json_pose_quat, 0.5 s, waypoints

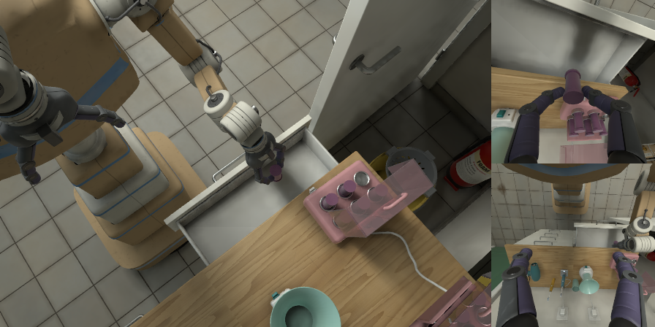R 281 44 644, 0 0 -100, 0 100 0, 126, tips 0 -74 146, 0 74 147. L 413 361 234, 37 18 -91, -31 95 7, 25, tips 0 21 146, 0 -20 146. Camera 596 122 1193, -24 19 -95, 61 79 0
{"right": {"position": [0.281, 0.044, 0.644], "rotation": [0.002, 0.000, -1.000, 0.001], "gripper": 0.126, "thumb": [0.000, -0.074, 0.146], "index": [0.000, 0.074, 0.147]}, "left": {"position": [0.413, 0.361, 0.234], "rotation": [0.199, -0.148, 0.967, 0.064], "gripper": 0.025, "thumb": [0.000, 0.021, 0.146], "index": [0.000, -0.020, 0.146]}}

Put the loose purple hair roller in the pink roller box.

{"right": {"rotation": [0.001, 0.000, -1.000, 0.000]}, "left": {"position": [0.519, 0.485, 0.296], "rotation": [0.255, -0.413, 0.865, 0.131], "gripper": 0.010, "thumb": [0.000, 0.009, 0.142], "index": [0.000, -0.003, 0.140]}}
